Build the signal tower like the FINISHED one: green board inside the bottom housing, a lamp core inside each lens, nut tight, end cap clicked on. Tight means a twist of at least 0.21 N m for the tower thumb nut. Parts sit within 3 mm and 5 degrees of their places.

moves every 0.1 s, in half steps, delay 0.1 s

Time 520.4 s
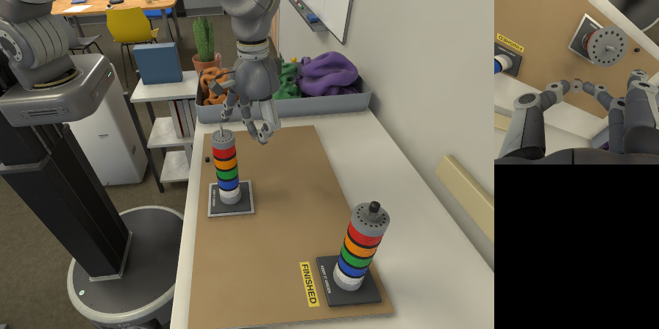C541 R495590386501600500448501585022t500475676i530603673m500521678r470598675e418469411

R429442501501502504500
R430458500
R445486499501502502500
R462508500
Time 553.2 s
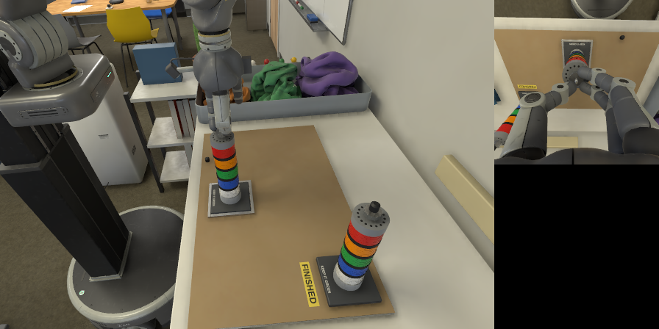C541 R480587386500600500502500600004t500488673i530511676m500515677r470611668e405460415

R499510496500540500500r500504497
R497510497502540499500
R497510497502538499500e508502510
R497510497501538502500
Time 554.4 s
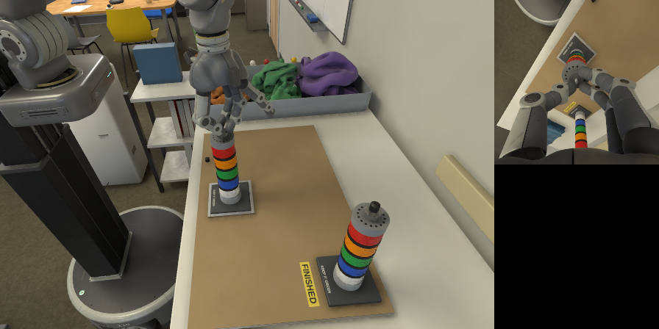C541 R479587383500600500581500558004t500487673i530511676m500514677r470616664e407460420

R496510499500540500500
R496510499502540499500
R494510500502540499500
R494510500500538500500
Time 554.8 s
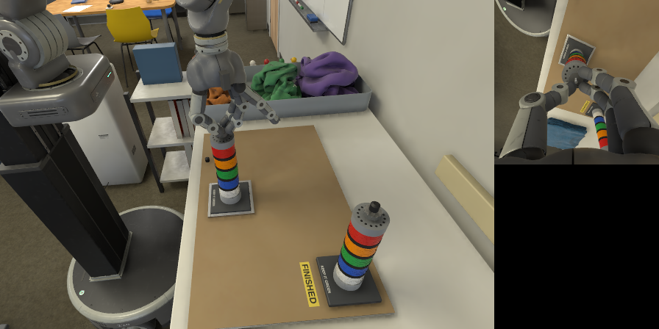C541 R478587383501600500595499532004t500487673i530511676m500514677r470616664e407460421

R496510501501538502500
R494510502501540502500
R494510502500540500500
R494510502500540500500
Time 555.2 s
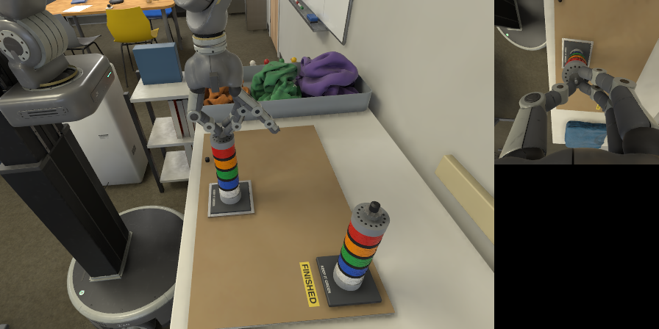C541 R477587383500600500600500503004t500487673i530511676m500514677r470616664e407460423

R494510502500540500500
R494510502502540499500
R495510504502540499500
R495510504500538500500
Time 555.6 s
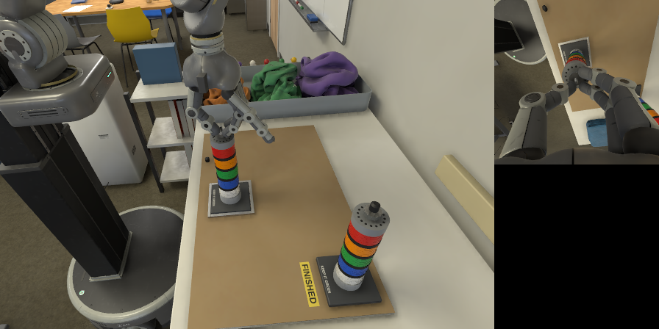C541 R476587383500600500596500473004t500487673i530511676m500514677r470616664e407460424

R495510504500538500500t500501500i500499500m500496498r500499501
R496510506500540500500t500502500m500495498r500498501
R496510508500540500500t500502500i500498500
R498508507500540500500t500503500m500495499r500498501
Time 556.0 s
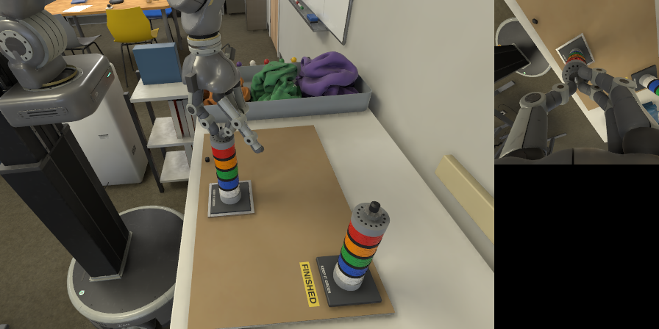C541 R475587383501600500584499446001t500489673i530511676m500513676r470614666e407460426

R499508509501540502500i500497499r500497502
R501508508501540502500t500504499i500496499m500495499
R501508508500540500500m500494498r500497502
R501508508500540500500t500505498i500495498r500497502
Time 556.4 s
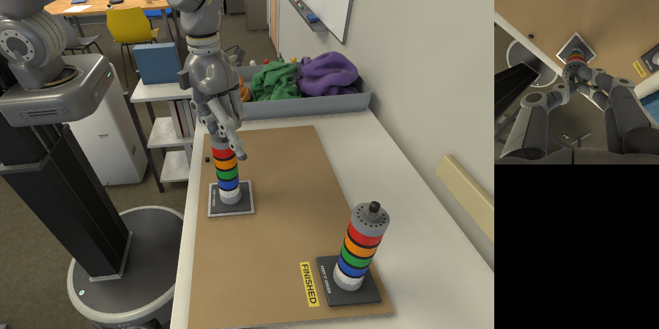C541 R474587383500600500568500426000t500489673i530511676m500512677r470611667e408460428

R501510508502536499500
R503510508502524499500t500506497i500494497m500493497r500497502
R504508507500516500500
R504508505500514500500t500508497i500493497m500492497r500497502
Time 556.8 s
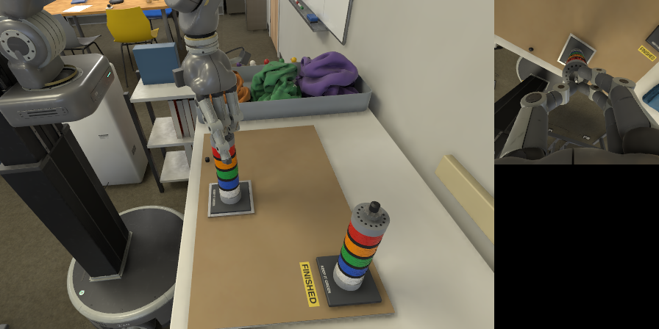C541 R474587384500600500549500413000t500489673i530511676m500511677r470608669e408460429

R502508506500514500500r500497502
R502508506500514500500t500509496i500492497m500491496r500496502
R504508505500518500500
R504508505500528500500t500511495i500491496m500490496r500497502
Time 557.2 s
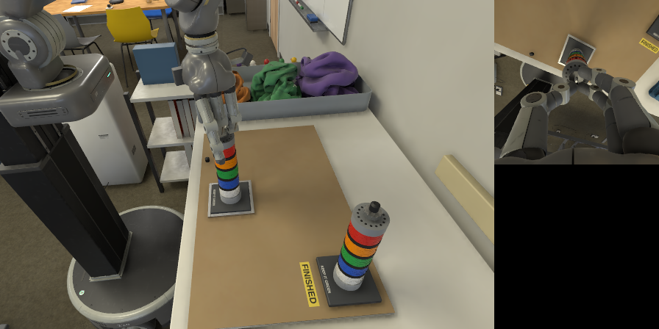C541 R473587384500600500541500409000t500489673i530511676m500511677r470605671e408460430

R503508508500538500500
R503508508500540500500t500512494i500490495m500489495r500497502
R502508506500536500500e510506518
R504508505500526500500t500513494i500488495m500487495
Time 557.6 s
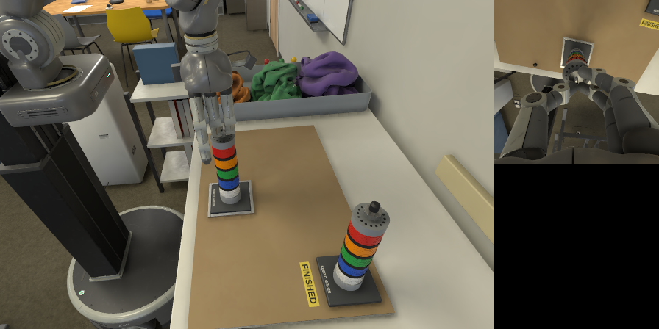C541 R473588385500600500513500401000t500489673i530511676m500511677r470602673e409461433

R506508504500518500500t500514493m500487494r500497501
R505508503500514500500
R505508503500514500500t500515492i500487494m500486493r500497501
R503508503500514500500t500516492i500486494r500497501
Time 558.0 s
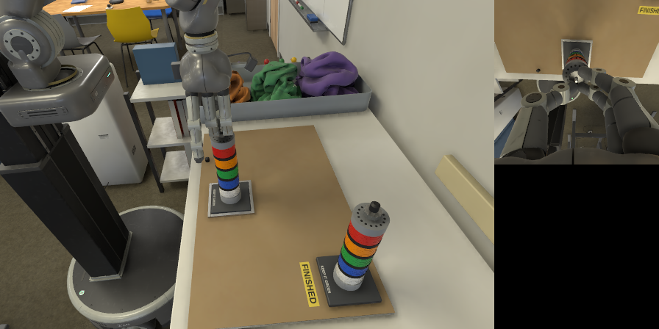C541 R473587385500600500502500400000t500489673i530511676m500511676r470599674e409461434

R503508503500514500500
R505508503500516500500m500485494r500497501
R505508503500516500500
R505508503500514500500
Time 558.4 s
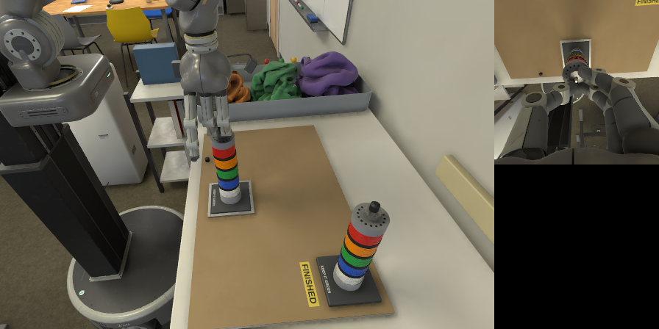C541 R473587386500600500492500400000t500489673i530511676m500511677r470596675e409461435

R505508503500514500500
R505508503500514500500
R505508503500514500500
R504508501500516500500
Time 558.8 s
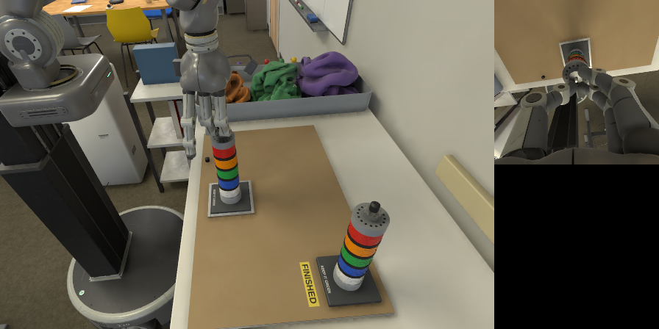C541 R473587386500600500482500402000t500489673i530511676m500511677r470595676e410462436

R504508501500516500500
R505508503500514500500
R504508501500514500500
R504508501500516500500
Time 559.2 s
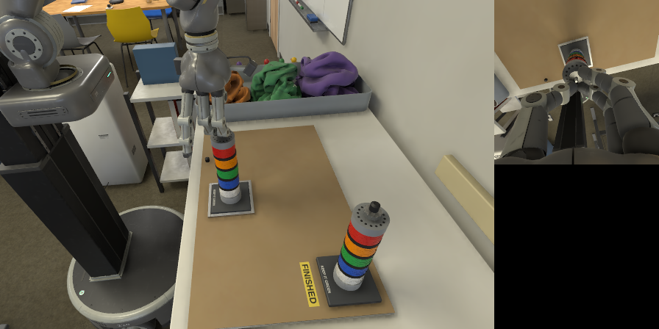C541 R473587386500600500474500403000t500489673i530510676m500511677r470595676e410462437

R505508503500520500500
R505508503500528500500
R505508503500534500500
R505508503500528500500
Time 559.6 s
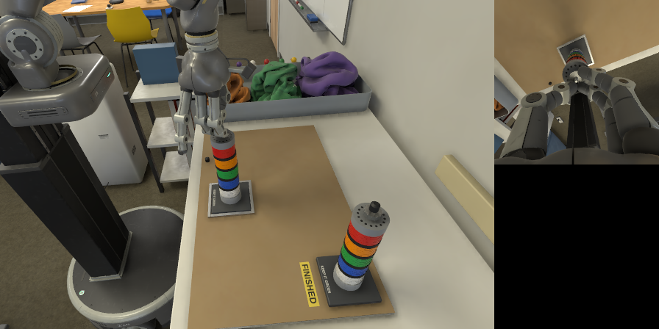C541 R473588387500600500458500409000t500489673i530510676m500511677r470595676e411462438

R506508500500518500500
R506508500500514500500
R504508501500516500500
R504508501500516500500
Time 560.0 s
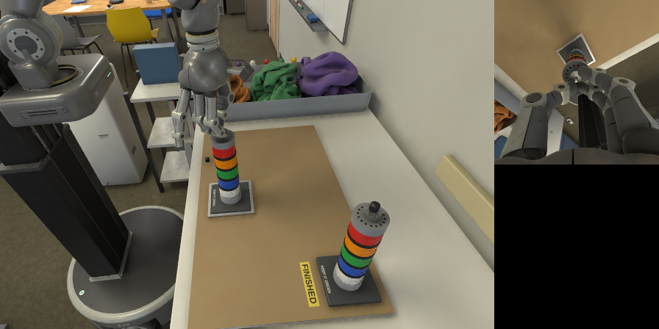C541 R473588387500600500446500416000t500489673i530511676m500511677r470595676e411463440

R506508500500520500500
R506508500500530500500
R507508502500534500500
R506508500500526500500
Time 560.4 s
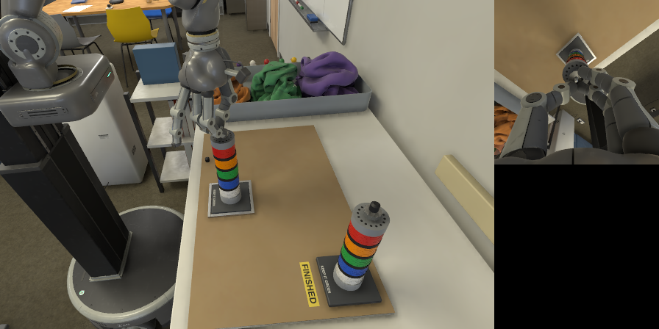C541 R474588388500600500433500426000t500489673i530511676m500511677r470595676e412463442

R506508498500518500500
R506508498500516500500
R502502499500496500500
hold
